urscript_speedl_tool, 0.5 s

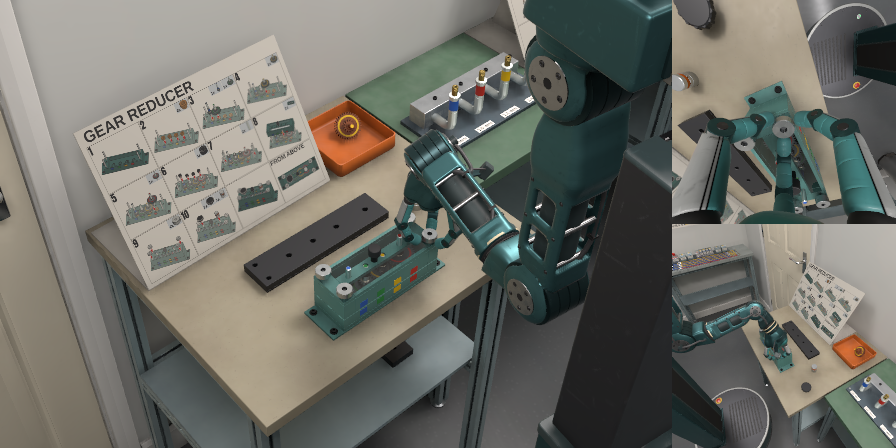R 145 1148 1124, 0 100 -1, -23 -1 -97, 28, tips 0 -22 152, 20 11 152, -20 11 153. Base. Camera 1243, -1 71 71, 100 1 0

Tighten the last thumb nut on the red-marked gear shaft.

speedl(in_tool([0.002, 0.001, 0.000, 0.00, 0.01, 0.33]), a=5)
rq_move(243)
set_thumb([0.000, 0.023, -0.008])
set_index([-0.032, -0.018, -0.013])
set_middle([0.030, -0.018, -0.012])
set_base([0.000, 0.000, 0.000])
